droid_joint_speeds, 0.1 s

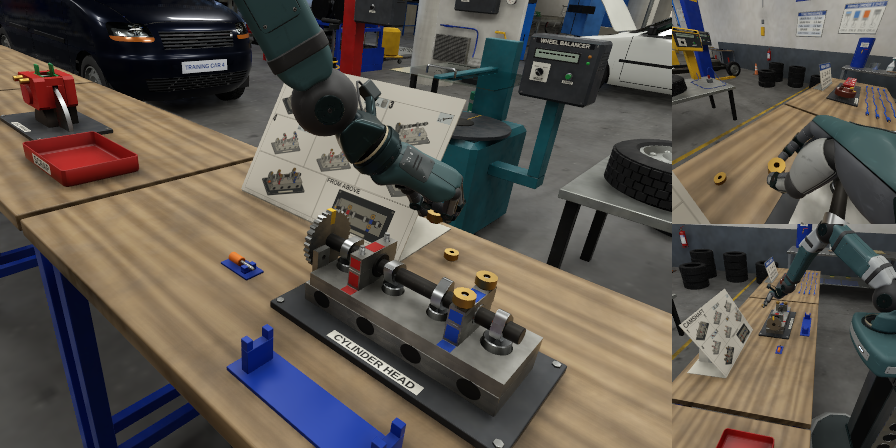R joints 46 52 96 -18 50, 557 -466 998, 58 6 -81, 11 -99 1, 10, tips 15 30 124, 15 65 125, 6 45 63. Torso joints 776. Base. Camera -38 -678 1279, 76 48 -45, 56 -82 7

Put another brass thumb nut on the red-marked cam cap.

[0.08, -0.33, 0.74, -0.41, -0.05, 1.00, 0.000, 0.000, 0.000, 0.007, -0.013, -0.009, 0.000, 0.000, 0.000, 0.000, 0.000, 0.000, 0.00]
